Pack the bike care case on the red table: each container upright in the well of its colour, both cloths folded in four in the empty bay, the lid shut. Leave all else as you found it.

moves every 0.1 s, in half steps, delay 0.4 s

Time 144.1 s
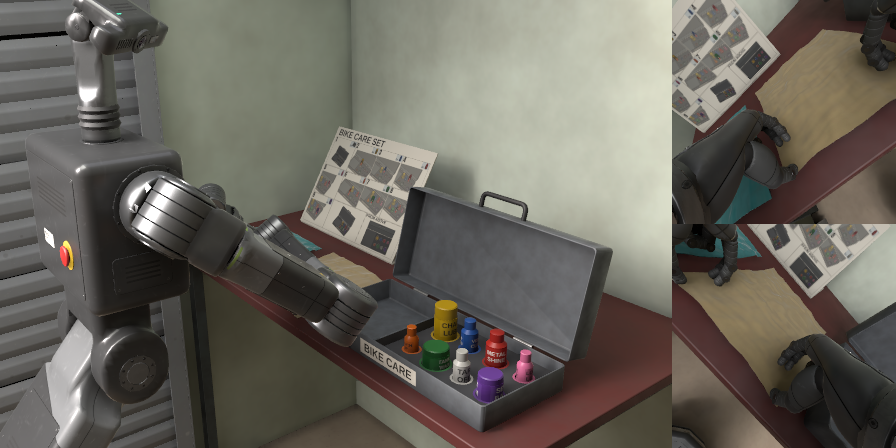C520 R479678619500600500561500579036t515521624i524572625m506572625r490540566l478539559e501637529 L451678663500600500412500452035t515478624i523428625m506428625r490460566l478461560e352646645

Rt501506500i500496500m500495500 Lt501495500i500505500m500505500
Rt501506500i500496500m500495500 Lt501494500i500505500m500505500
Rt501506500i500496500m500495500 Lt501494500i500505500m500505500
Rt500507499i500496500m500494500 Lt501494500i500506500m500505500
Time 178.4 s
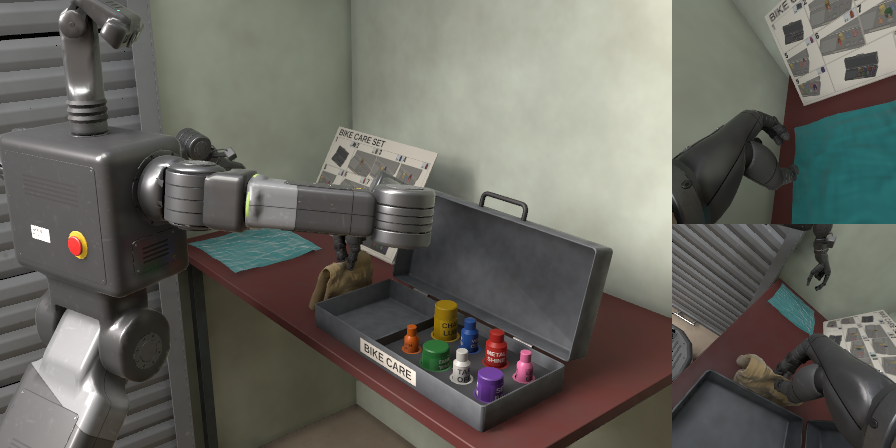C520 R503654620494600507441491580000t513535625i524549625m506551626r490543556l478542551e525594522 L430651729512599510449515415040t515481624i523426625m506425625r490460566l479461559e355636658

R526514462504500502500
R524514462504500502500
R524514462506500504500
R526514460506500504500
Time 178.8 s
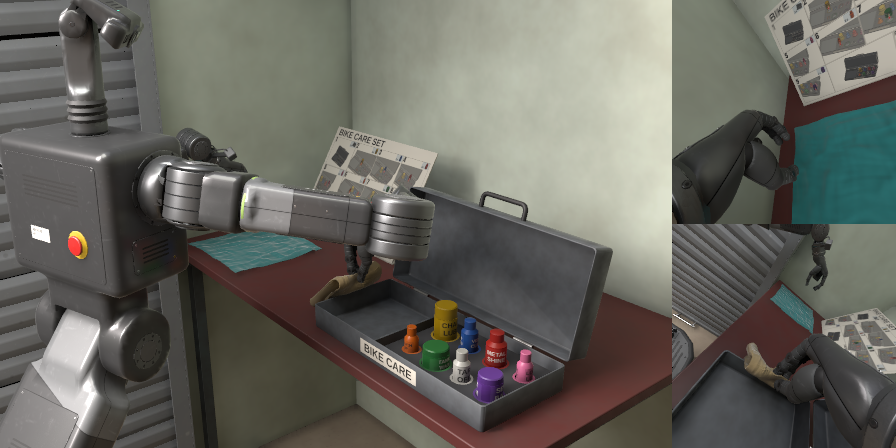C520 R509658611491599511442485580000t513535625i524549625m506551626r490543556l478542551e523595513 L430651729512599510449515415040t515481624i523426625m506425625r490460566l479461559e355636658

R526514460504500504500
R526514460504500504500
R524516464504500502500
R522518466504500502500
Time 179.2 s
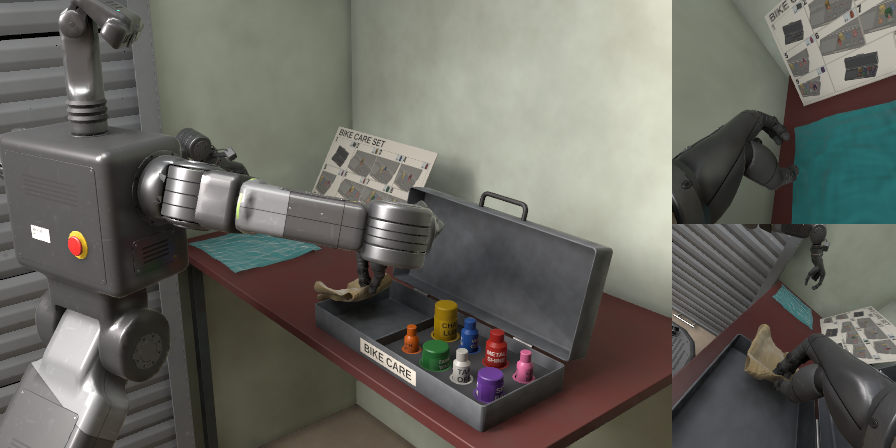C520 R515661603488598515442481579000t513535625i524549625m506551626r490543556l478542551e521595507 L430651729512599510449515415040t515481624i523426625m506425625r490460566l479461559e355636658

R520518470
R516516474502500502500
R510512482
R506508488
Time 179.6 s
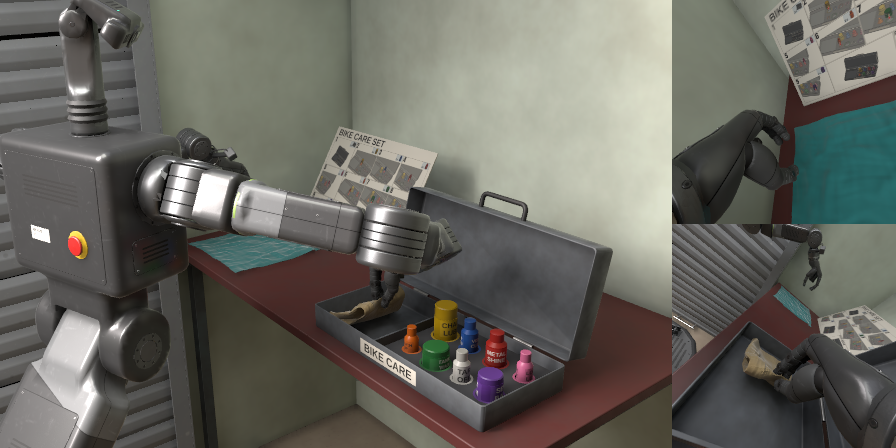C520 R520664595485597518443477579000t513535625i524549625m506551626r490543556l478542551e520595502 L430651729512599510449515415040t515481624i523426625m506425625r490460566l479461559e355636658

R502504494
hold
R498498498
hold
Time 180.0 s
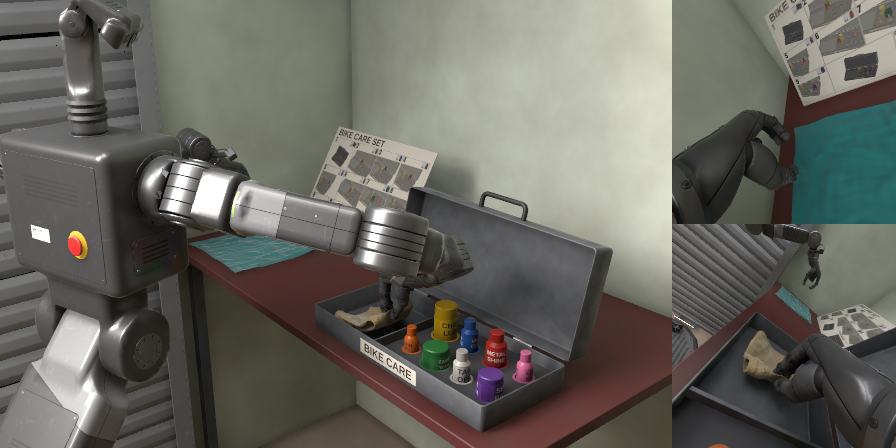C520 R525669590484597520443474578000t513535625i524549625m506551626r490543556l478542551e519595500 L430651729512599510449515415040t515481624i523426625m506425625r490460566l479461559e355636658

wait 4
R496496502
hold
hold
hold
Rt505534484i495486493m499485491l500500501
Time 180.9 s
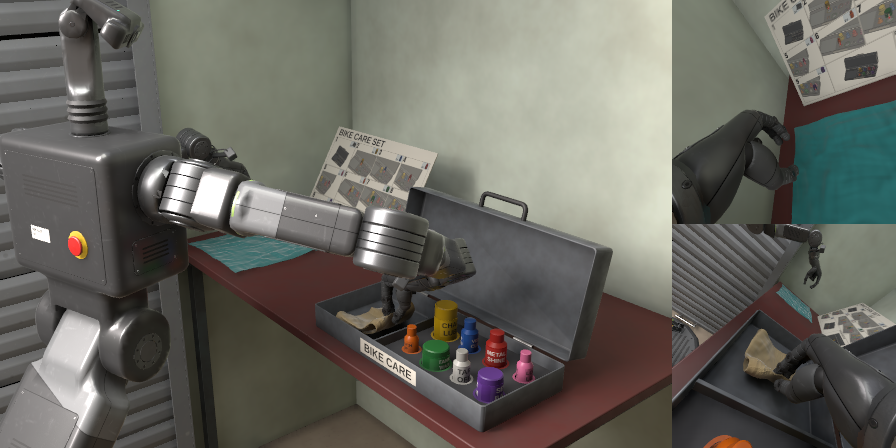C520 R526670588484597520443474578000t513535625i524549625m506551626r490543556l478542551e519596500 L430651729512599510449515415040t515481624i523426625m506425625r490460566l479461559e355636658

Rt503517493i499499498m500498496r500500503l501499503
Rt502497499i499515500m501513499r500498505l501498507
Rt501488500i498517501m500517500r500497508l500498504
Rt501484501i500518500m500517501r500498506
Rt500489501i499510500m500508501r500499505l500500502
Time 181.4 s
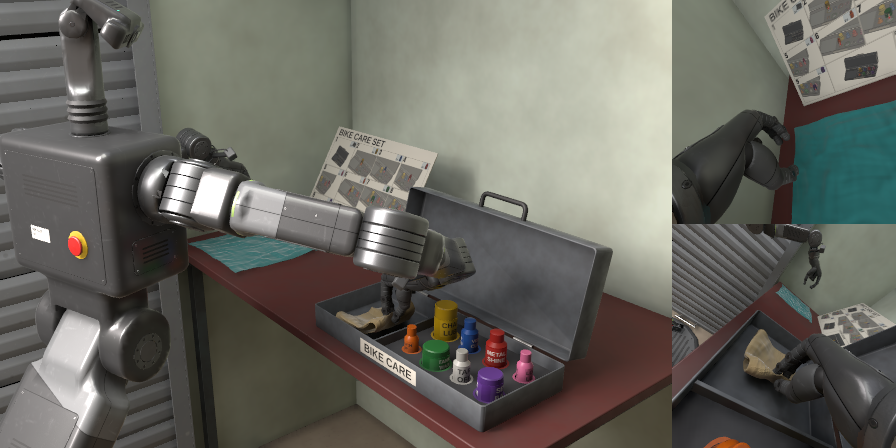C520 R526670589484597520443474578000t513536625i526548625m506552626r490543556l478542551e519596500 L430651729512599510449515415040t515481624i523426625m506425625r490460566l479461559e355636658

Rt500497500i499504500m500502500r500500502
Rm500499500
Ri500499500l500500502
hold
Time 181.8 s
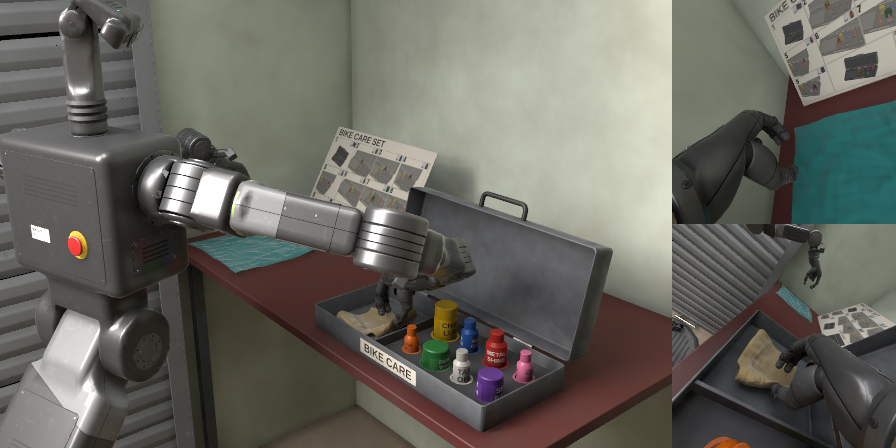C520 R526670589484597520443474578025t515527624i524566626m506568625r490540564l478539556e519596500 L430651729512599510449515415040t515481624i523426625m506425625r490460566l479461559e355636658

hold
Rl501500500
R498492500t500496500i500504500m500504500 Lt500503500i500497500m500497500
R496472502498500496500t500492500i500508500m500508500 L496502500
R490448510496504494500 L496506502
R478426526494512494500 L496510502498500502500
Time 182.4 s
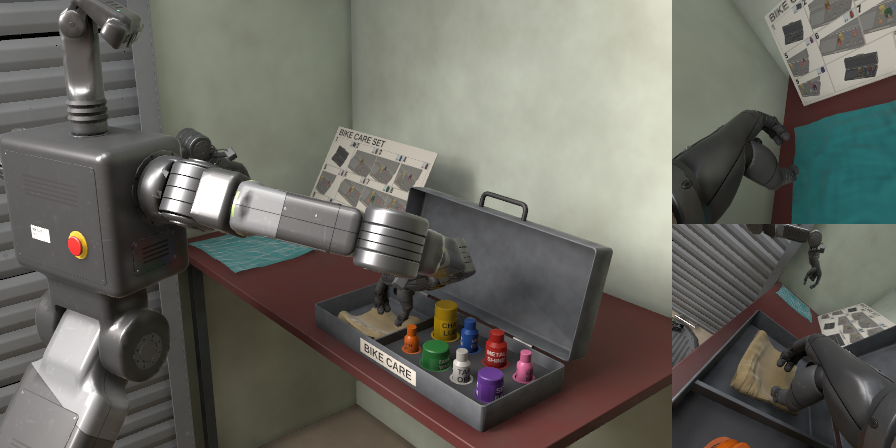C520 R526670589484597520443474578030t515524624i524569625m506570625r490540566l478539559e519596500 L430651729512599510449515415040t515481624i523426625m506425625r490460566l479461559e355636658

R466420544492518492500 L496514502
R454434566492524494500 L496514502498500502500
R446454580492530496500e514496530 L496516502498500504500
R440472588494532498500e520496548 L498514502498500504500
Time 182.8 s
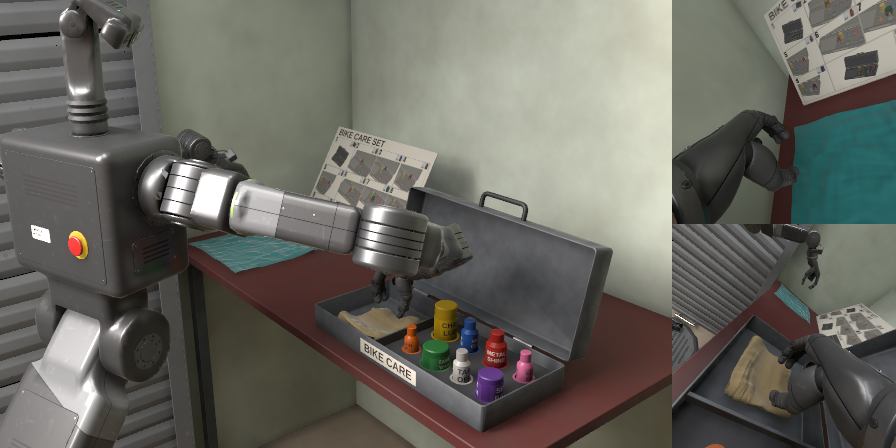C520 R525663590487597518444477580045t515517624i524577625m506577626r490540566l479539559e519594499 L430653730512599510449515415046t515483624i523423625m507422625r490460566l479461559e355637658

R440482592494532498500 L498514502498500502500
R438492592494532500500 L496514502498500502500
R440498590496532500500 L496514502498500502500
R440502590496532498500 L496512502498500502500
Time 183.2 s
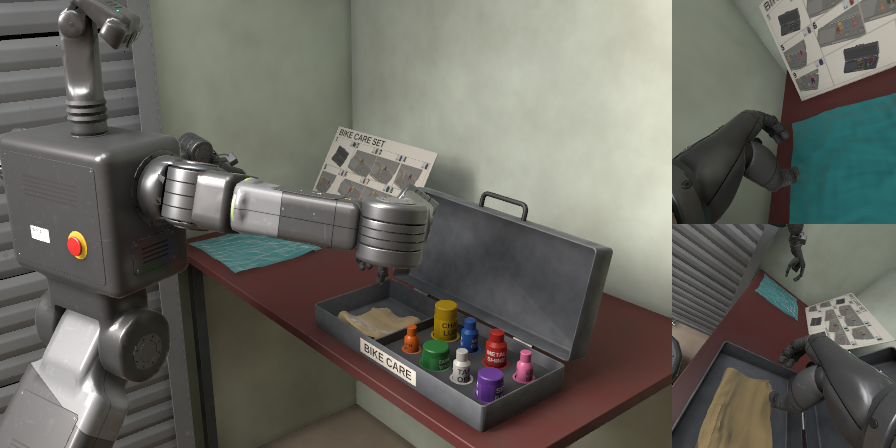C520 R515651604494599514459485590046t515516624i524577625m506578626r490540566l479539559e520592501 L429656730509599508448512415046t515483624i523423625m507422625r490460566l479461559e356637658

R440504592496532498500 L498512502498500502500
R442506592496532498500 L498514502498500502500
R442508592496532500500 L496514500498500502500
R442508590498530500500e482520620 L496514500498500502500
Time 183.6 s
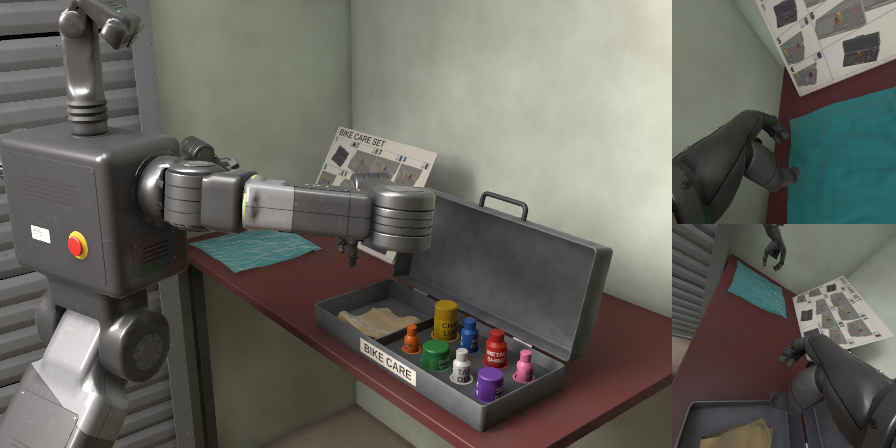C520 R504650621497599511478488597046t515516624i524577625m506578626r490540566l479539559e524592517 L429659730507599507448510415046t515483624i523423625m507422625r490460566l479461559e356637657

R442510590498530500500e472518620 L496514500498500502500
R444512588496528500500e462520616 L498512502498500502500
R442514588496526500500e450518616 L498512502498500502500
R442516588496526500500e440516614 L498512500498500502500
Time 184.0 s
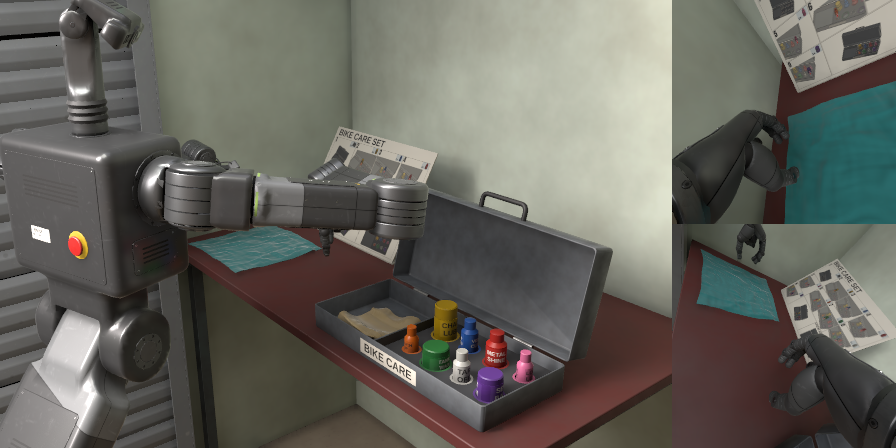C520 R492651641500600508500492600046t515516624i524577625m506578626r490540566l479539559e525597541 L429662731506600505448507415046t515483624i523423625m507422625r490460566l479461559e357637657

R442518588496526500500e432516608 L496514500498500504500
R444522586496524502500e424518598 L498514500
R444526586496522502500e414518592 L498512502498500502500
R446532582498522500500e406518586 L498512500498500502500
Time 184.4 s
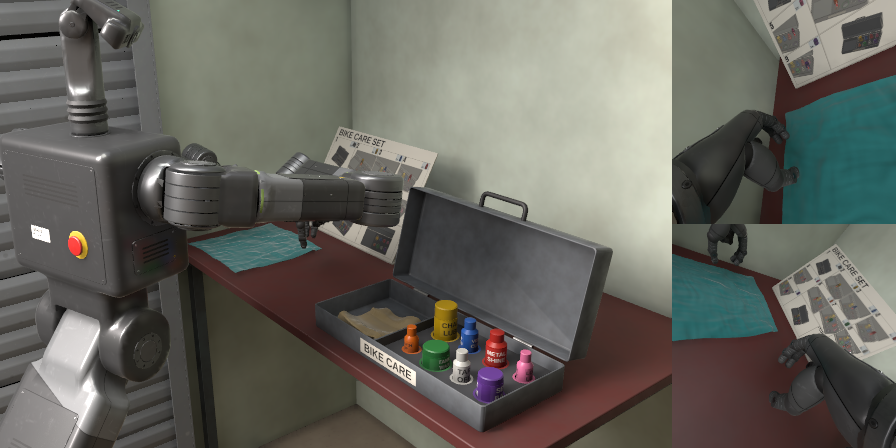C520 R478655663501600504523496597046t515516624i524577625m506578626r490540566l479539559e516601567 L428666732504600503448505415046t515483624i523423625m507422625r490460566l479461559e358637657

R448540576500522500500e404522574 L498512500498500502500
R458544562500518500500e410524558 L500510500498500502500
R470544544500514500500e424522540 L500508498498500502500
R484536526502508500500 L500504498
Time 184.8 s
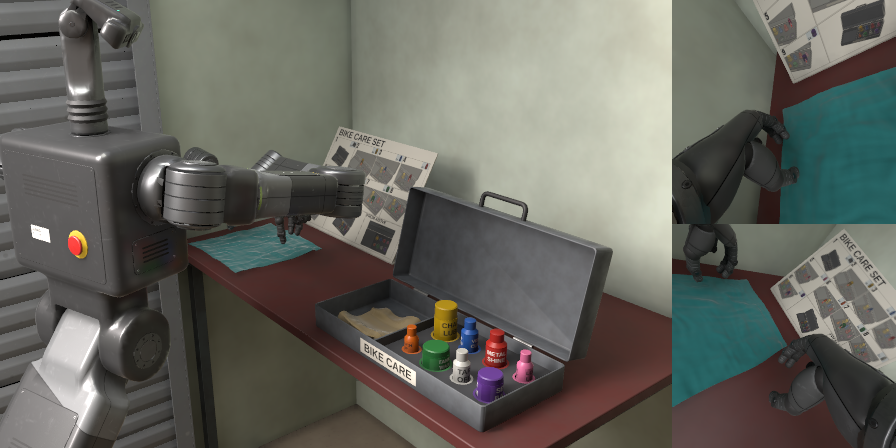C520 R466660681500600500539500592046t515516624i524577625m506578626r490540566l479539559e500604588 L428670732502600501448502415046t515483624i523423625m507422625r490460566l479461559e358637657

R492526514502506500500
R498514504
R498506500 L502498498
hold
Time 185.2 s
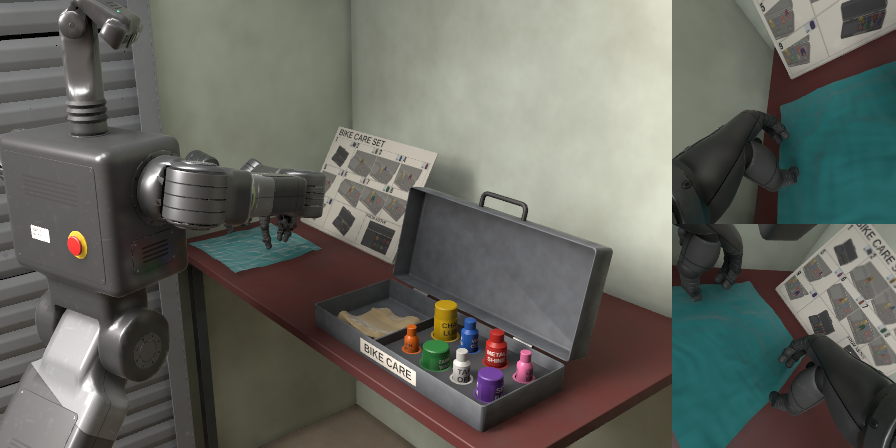C520 R458669693500600499550501587046t515516624i524577625m506578626r490540566l479539559e481608601 L428672733501600500448500415046t515483624i523423625m507422625r490460566l479461559e359637657

hold
hold
L500496496
hold
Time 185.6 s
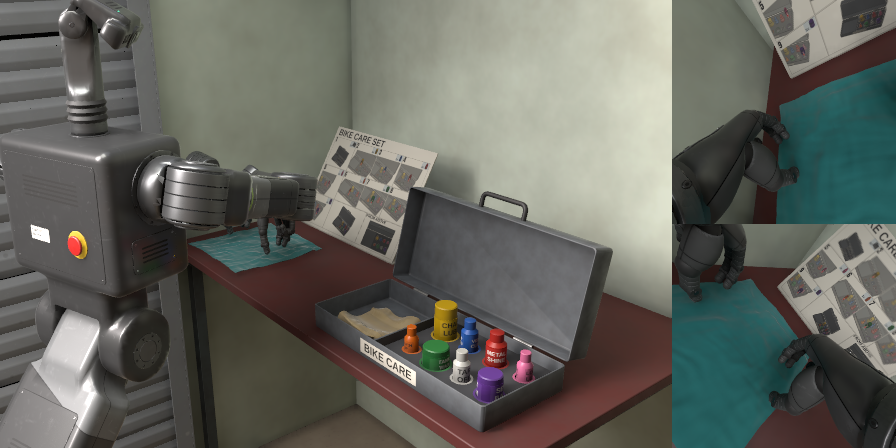C520 R456673695500600500552500585046t515516624i524577625m506578626r490540566l479539559e477610603 L428673733501600500448500415046t515483624i523423625m507422625r490460566l479461559e359637657

R504496496
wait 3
R502512498 L502512500
R504524498 L504524500
R504526498 L504526500
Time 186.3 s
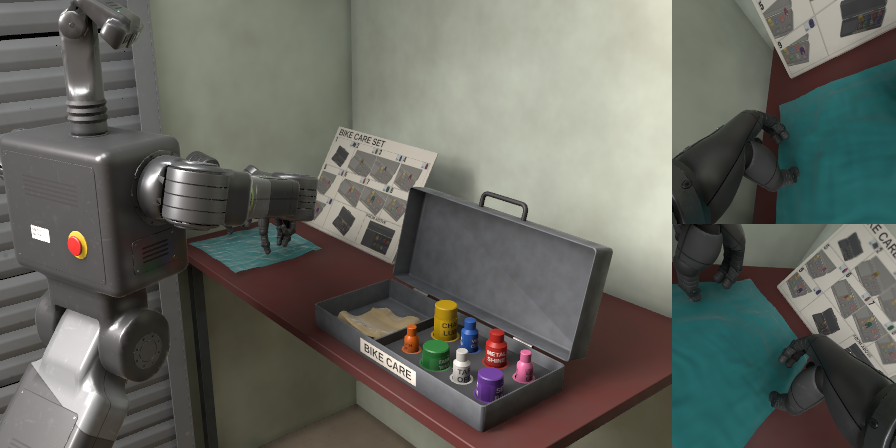C520 R457673695500600500552500585046t515516624i524577625m506578626r490540566l479539559e477610602 L428673733501600500448500415046t515483624i523423625m507422625r490460566l479461559e359637657

R502518498 L502516500
R500510498 L502510498
R500504498 L502504496
R500502498 L500502496
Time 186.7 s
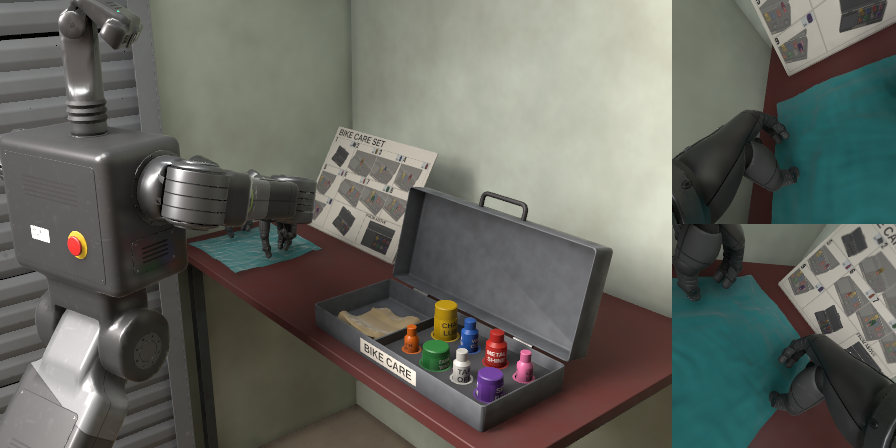C520 R457676695500600500552500585046t515516624i524577625m506578626r490540566l479539559e476612602 L428677733501600500448500415046t515483624i523423625m507422625r490460566l479461559e360637657

hold
Lm500500501
Lt500501501
Rt500504500i500497500m500497500 Lt500497501i500502501m500502501
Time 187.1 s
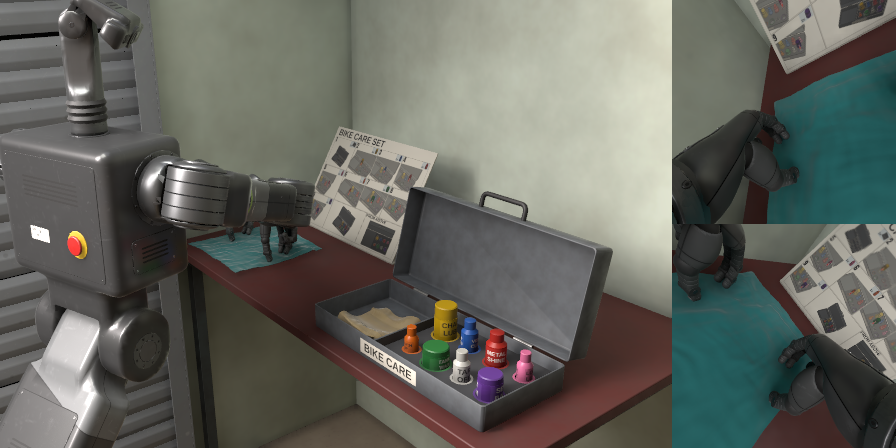C520 R458678696501600500552500586046t515516624i524577625m506577625r490540566l479539559e475613602 L428678733501600500448500415046t515483624i523423625m506422625r490460566l479461559e361638656

Rt500506500i500495500m500495500 Lt500495500i500504500m500505500
Lt500495500i500505500m500505500
Rt501505500i500495500m500495500 Lt500494500i500506500m500505500
Rt501504500i500495500m500495500 Li500505500m500505500
Rt501504500i500495500m500495500 Lt500494500i500505500m500505500
Rt500504500i500495500m500495500 Lt500493500i500506500m500505500
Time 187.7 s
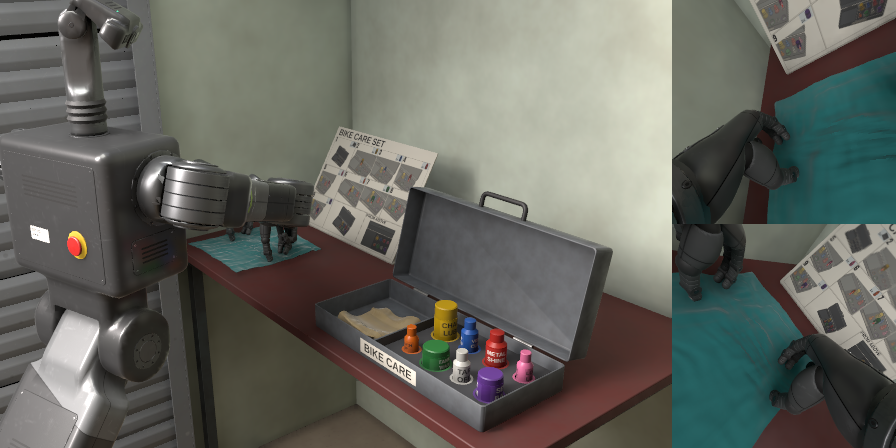C520 R457678696500600500552500586040t514519624i524574625m506574625r490540566l479539559e475613602 L428678733501600500448501415042t515482625i523425625m506425625r490460566l479461559e361638656

Rt500504500i500495500m500495500 Li500505500m500505500
Rt500505500i500495500m500495500 Lt500492499i500505500m500505500
Rt500505500i500494500m500495500 Lt500492499i500506500m500505500
Rt500505500i500494500m500495500 Lt500492499i500505500m500505500
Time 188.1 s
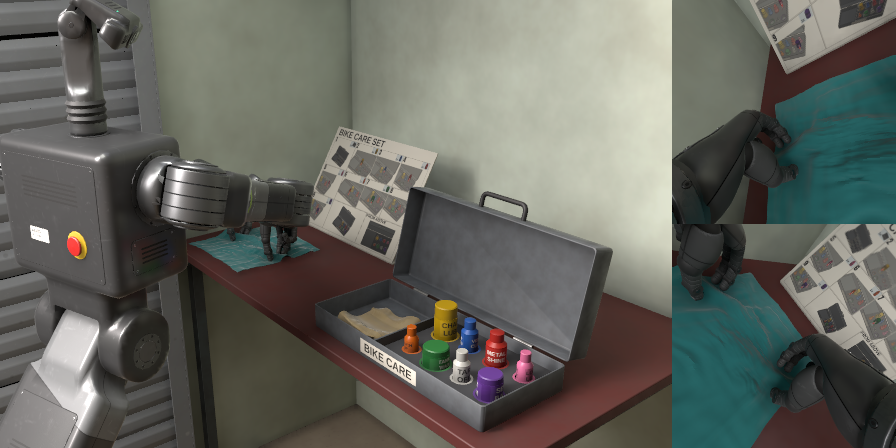C520 R457678696500600500552500586031t515522624i524569625m506568625r490540566l479539559e475613602 L428678733501600500448500415032t515479625i523432625m506431625r490460566l479461559e361638656

Rt500506500i500494500m500495500 Li500506500m500505500
Rt500506500i500493500m500495500 Lt500496500i500506500m500505500
Rt500506500i500493500m500495500 Lt500496500i500506500m500505500
Rt500506500i500493499m500495500 Lt500496500i500507500m500505500
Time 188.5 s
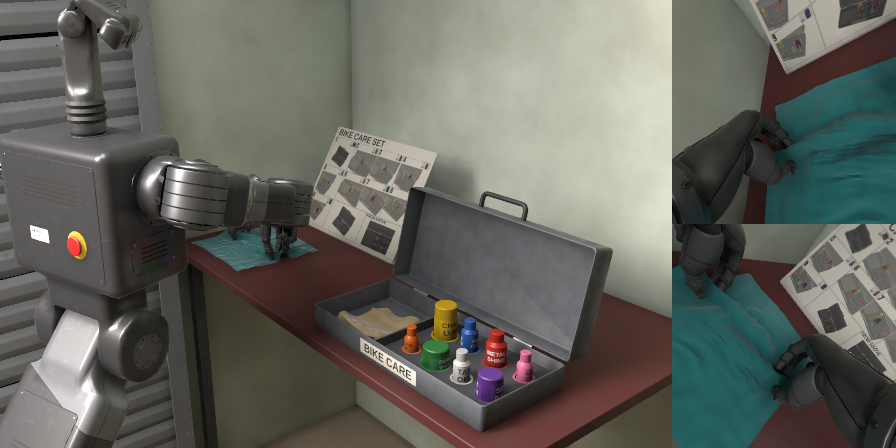C520 R457678696500600500552500586021t515526625i524563626m506562625r490540566l479539559e475613602 L428678733501600500448500415019t515472625i524439626m506437625r490460566l479461559e361637656

Rt500506500i499492499m500495500 Lt500495500i500507499m500505500
Rt500506500i499493499m500495500 Lt500495500i500508498m500505500
Rt500507500i500494499m500495500 Lt500495500m500505500
Rt500508499m500495499 L500502498500500502500t500494500m500505500
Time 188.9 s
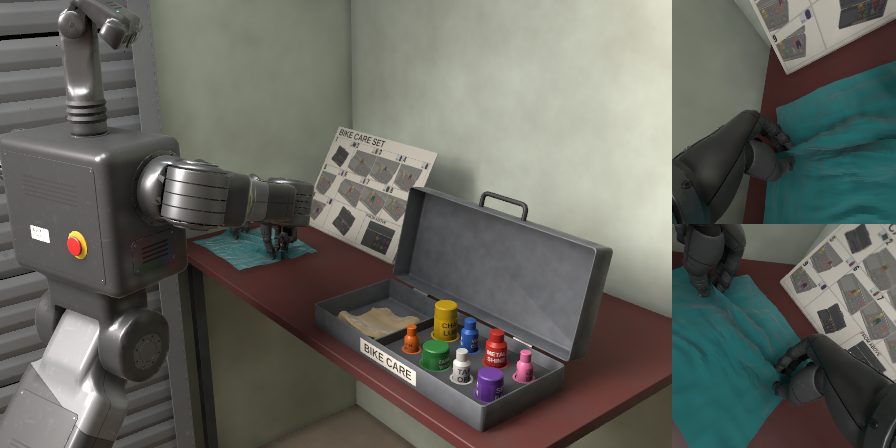C520 R457678696500600500552500586008t515533625i524556626m506556625r490540566l479539559e475613602 L429678733501600500448501415007t515467624i524445626m506443625r490460566l479461559e361638656

Rt501511497i499495498m500496498 Lt500496499i499502499
Rt502525490i496488495m499490494r500500498l500500498 Lt501483494i497508497m499508496r500500499l500500499
R502504496t504536483i493483492m498484490r500500497 Lt503470487i495514494m498513492r500500497l501500497
Rt505539480i492481491m497482489r500500497l500500497 Lt505461480i493518491m497518489
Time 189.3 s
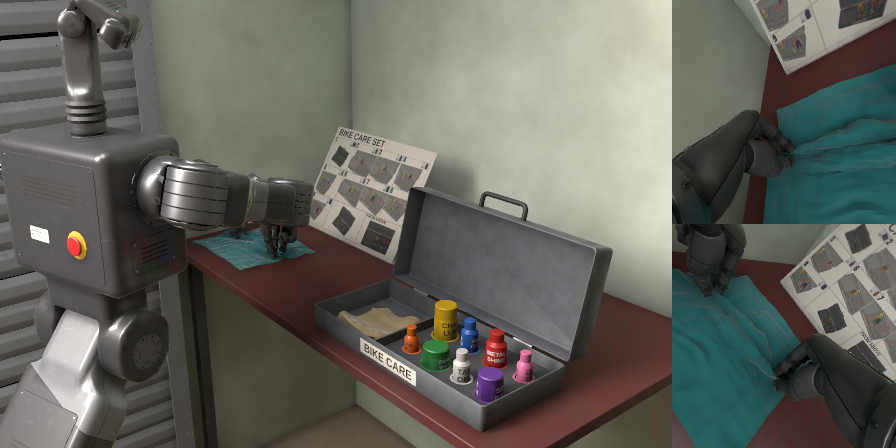C520 R457678696500600500552500586000t515536626i525550626m506551626r490540566l479539559e475613602 L428678733501600500448501415000t515464625i525451625m507449626r490460566l479461559e361638656

Ri492483492r500500497 Li495519490r500500497l501499497
Ri492482491r500500497l501501498 Lr500500497l501499497
Rr500500497l501501498 Li495518491
Rr500500497l500501498 Lr500500497l500500498
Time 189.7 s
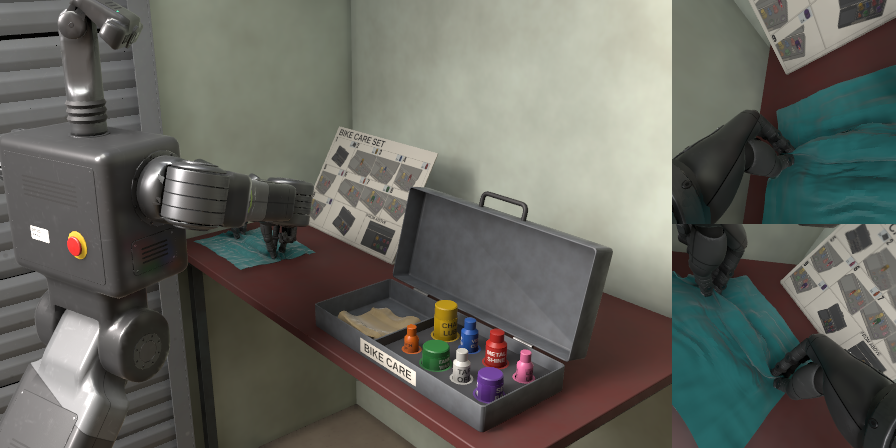C520 R457678696500600500552500586000t515538625i526549625m507550626r490540564l479540557e475613603 L429678733500600500448500415000t514463625i520451625m507451625r490460564l479461558e361637656

R504500496l500500498 L498500498l500500498
R504490494r500501497l500500498 L498490500r500499497l500500498
R504474492l500501498 L500474500l500499498
R506454492 L502452500
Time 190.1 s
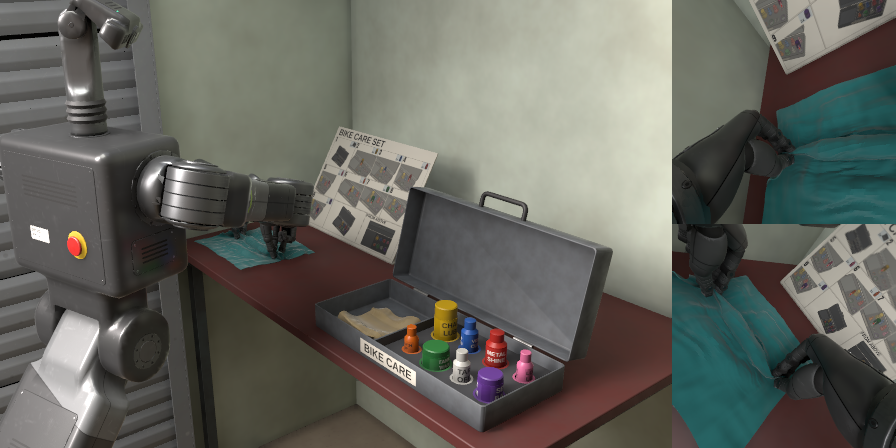C520 R457678696500600500552500586000t515538625i524549625m507550626r490540560l479540554e475613603 L429678733500600500448500415000t515463625i524452625m507451626r490460561l479460554e361638656

R508438490r499501499l500501499e526468498 L502434500r500499499l500499499
R512434488e526464498 L506430498l500499499
R518434490r499501499e526466496 L512432496r499499499
R524438490r500502499e526470494 L520434492r499499499
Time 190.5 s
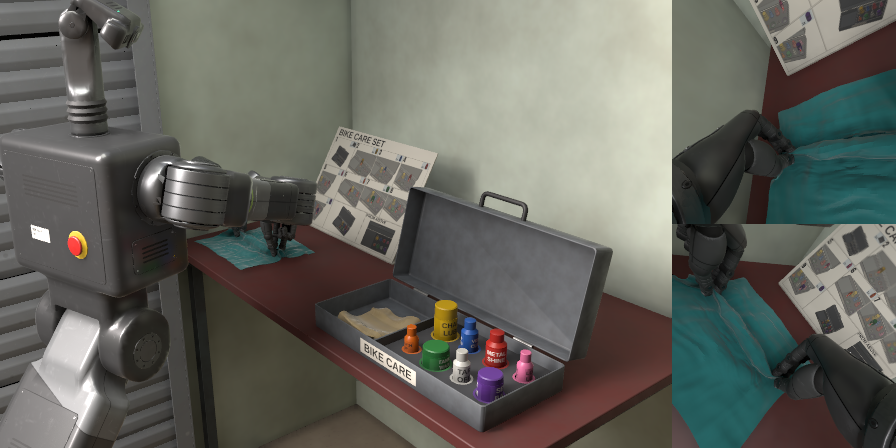C520 R457675695500600500552500586000t515538625i525549625m507550626r490541557l479541552e476612602 L429676733500600500448500415000t515463625i524452625m507451626r490459558l479460552e361637657

R530442488e528472490 L524438490
R538444484 L532440488r500499499
R544450480 L540446484
R550458478 L546456482
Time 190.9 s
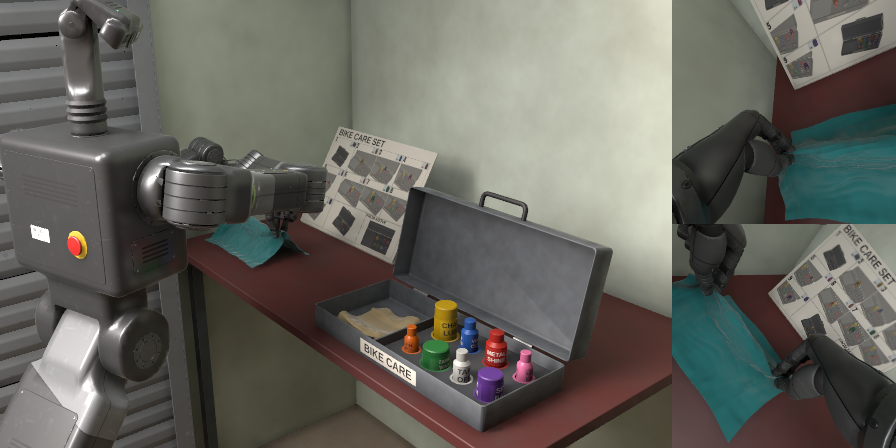C520 R460662694500600500552500585000t515538625i525549625m507550626r490542556l478542551e482606601 L431662732500600500448500415000t515463625i524452625m507451626r490458556l478459551e362633659

R554464478 L550462482
R558472474 L552470478
R560480470 L554476474
R562486468e540490466 L556480472
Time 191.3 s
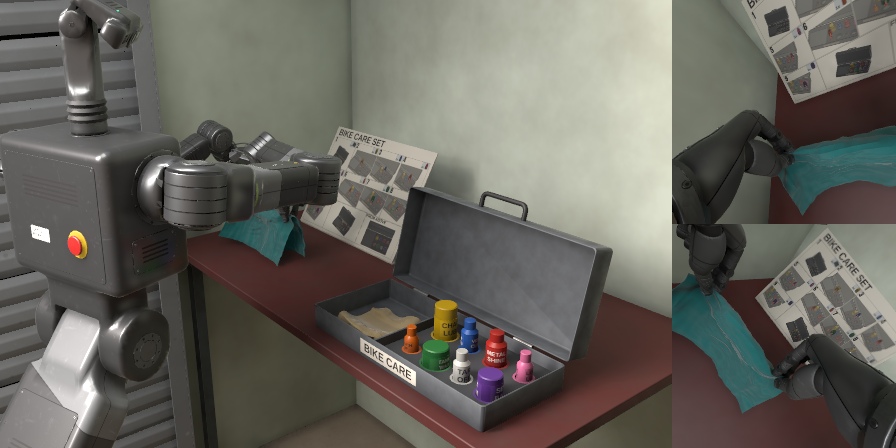C520 R468651691500600500552500585000t515538625i525549625m507550626r490543556l478542551e489600599 L439651730500600500448500415000t515463625i524452625m507451626r490457556l478458551e368629661

R560488468e538490466 L556484472
R560488468e536494464 L556486472
R560492468e534498464 L554490472
R560492466e534498460 L554488470
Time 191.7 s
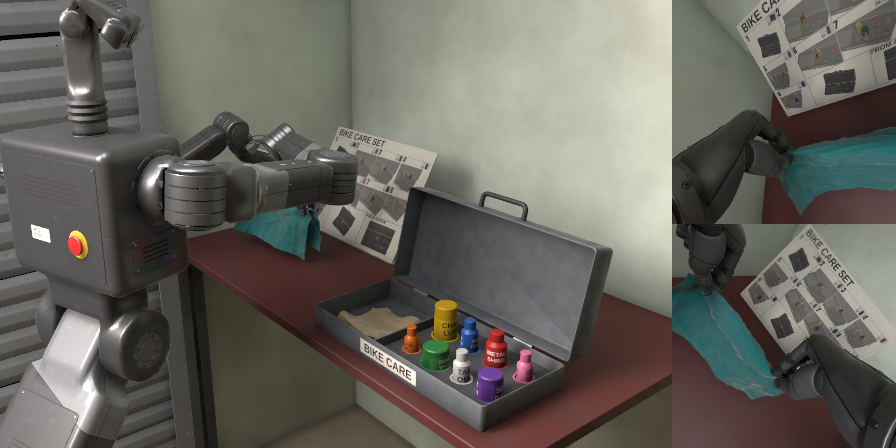C520 R479646687500600500552500585000t515538625i525549625m507550626r490543556l478542551e497598593 L451646725500600500448500415000t515463625i524452625m507451626r490457556l478458551e377625661

R560494464e532498462 L554492468
R558496464 L554492468
R558498462 L554496468
R556500462 L552498466e538476484
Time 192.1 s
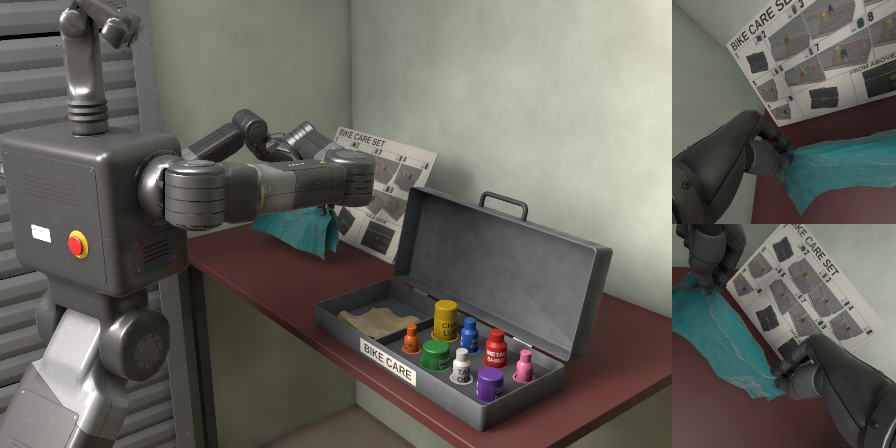C520 R492644681500600500552500585000t515538625i525549625m507550626r490543556l478542551e505596585 L463644719500600500448500415000t515463625i524452625m507451626r490457556l478458551e386621659

R556500462 L550496464e532470492
R554500460500500500500 L548498464e528464496
R552502460 L548500464e530462492
R546502464 L542500470e530466490
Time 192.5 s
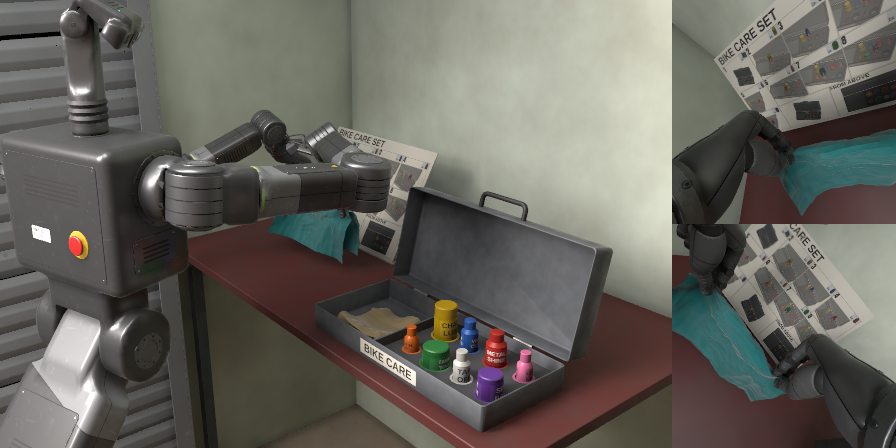C520 R504643674500600500552500585000t515538625i525549625m507550626r490543556l478542551e511596577 L475644712500600500448500415000t515463625i524452625m507451626r490457556l478458551e395618655

R538504468 L534500474e528472488
R528504476 L522500480e520478490
R518500484 L514498488e514482494
R508500490 L504500496e508488498
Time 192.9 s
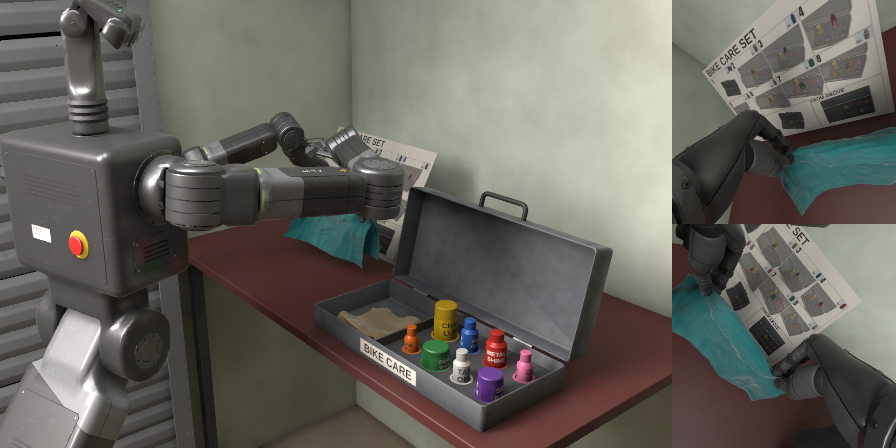C520 R515644666500600500552500585000t515538625i525549625m507550626r490543556l478542551e517596568 L487644704500600500448500415000t515463625i524452625m507451626r490457556l478458551e401611653

R504500494 L498498500e504490500
hold
hold
L494498502
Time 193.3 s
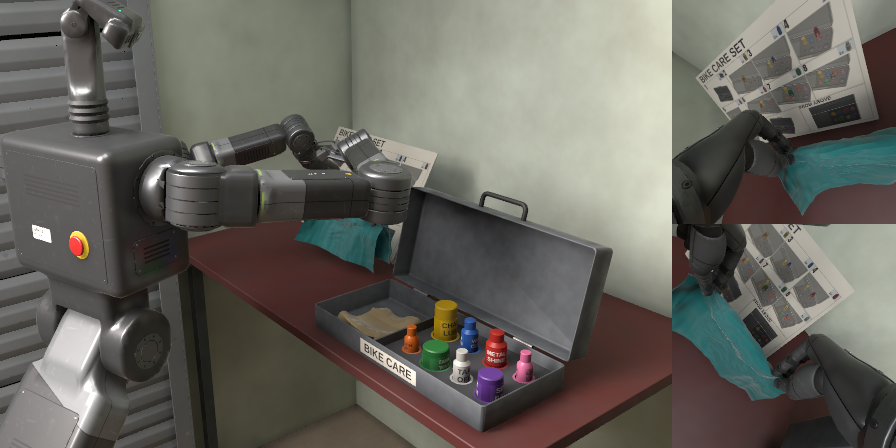C520 R521645662500600500552500585000t515538625i525549625m507550626r490543556l478542551e519596562 L492645700500600500448500415000t515463625i524452625m507451626r490457556l478458551e405607651

hold
hold
hold
hold
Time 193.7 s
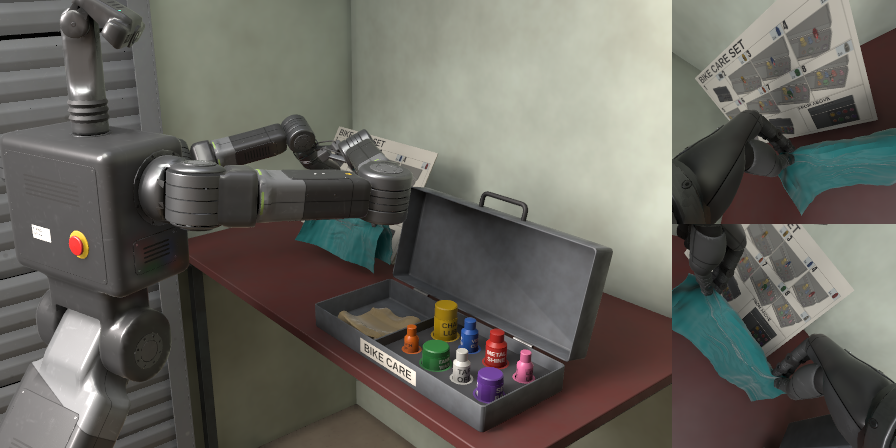C520 R521645662500600500552500585000t515538625i525549625m507550626r490543556l478542551e519596562 L492645700500600500448500415000t515463625i524452625m507451626r490457556l478458551e405606651

hold
R494506494 L488502498
R488512490 L482510494e482514512
R480520484502500498500 L474518490504498500500e468522520
R474524478504502496500 L468522484504498498500e458532522
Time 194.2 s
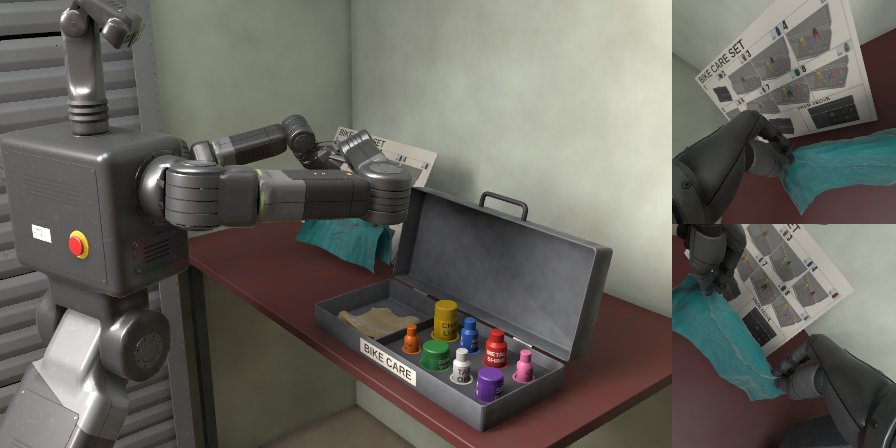C520 R521645662500600500552500585000t515538625i525549625m507550626r490543556l478542551e519596562 L492645700500600500448500415000t515463625i524452625m507451626r490457556l478458551e405606651

R470524474504502496500 L464522478504500498500e454538520
R466520472504500496500 L462518478506500498500
R466516472506500496500 L460514478506500496500
R464514472506500496500 L458512476506500496500
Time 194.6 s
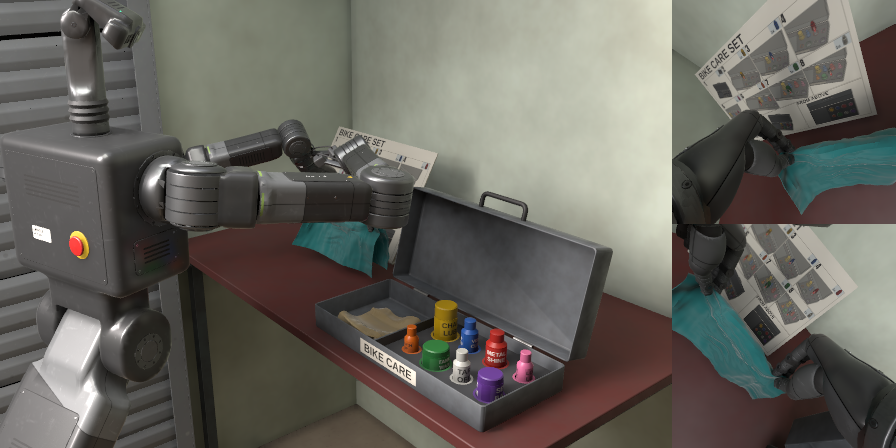C520 R519647660500600501552499585000t515538625i525549625m507550626r490543556l478542551e520598560 L490647698500600501448501415000t515463625i524452625m507451626r490457556l478458551e401609654

R464512472506500496500 L458512476508500496500
R464512472508500496500e504508478 L460512476508500496500
R464516470506500496500 L460514476508498496500
R466518472506500496500 L460514478506498496500
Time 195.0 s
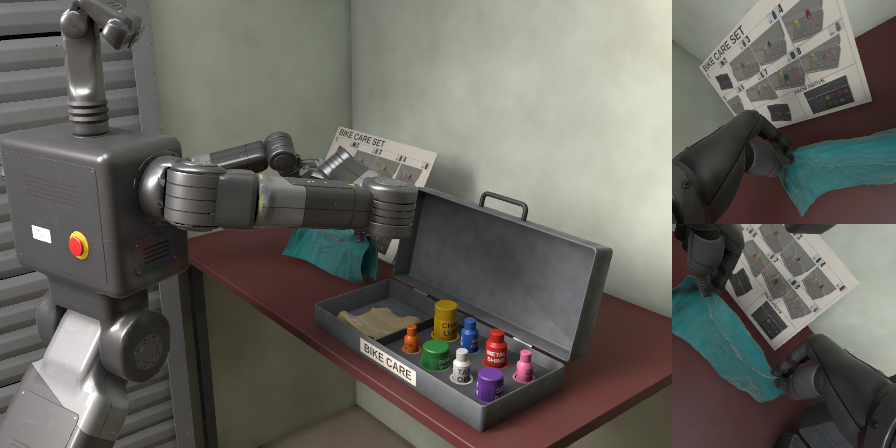C520 R511652654503600506553493585000t515538625i525549625m507550626r490543556l478542551e521601555 L483652692503600505448506415000t515463625i524452625m507451626r490457556l478458551e391617657

R466520472506500496500 L460518478506500498500
R466520474506500496500 L462520480506500498500
R466522474504500496500 L464520480506500496500
R468524474504500494500 L462522480506500496500
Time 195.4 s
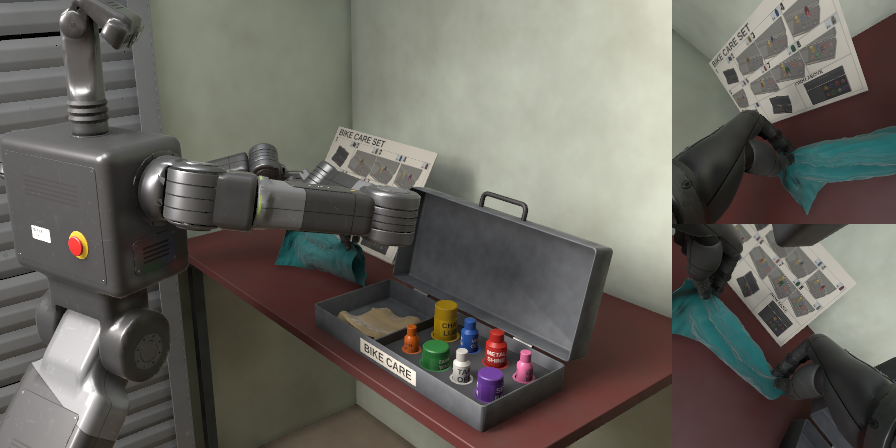C520 R504655649506599511552488584000t515538625i525549625m507550626r490543556l478542551e522603551 L475655687507599511449513415000t515463625i524452625m507451626r490457556l478458551e382624659

R468524474506500494500 L462522478506500496500
R468526474506500496500 L464522480508498498500
R468526474506500496500 L464524480508498498500
R470526476506500496500e496518492 L466526480506500496500
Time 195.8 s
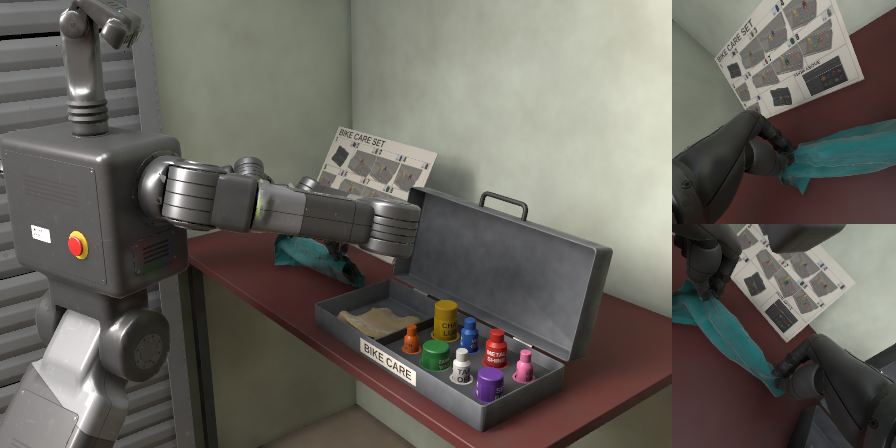C520 R497659644509598515552483584000t515538625i525549625m507550626r490543556l478542551e521607548 L469659682509598515449518416000t515463625i524452625m507451626r490457556l478458551e374630659

R470526476506500496500 L466524482506500496500
R470526476506500496500 L466524482506498496500
R472524478504500496500 L468522484506498498500
R476520480 L472518486506500498500
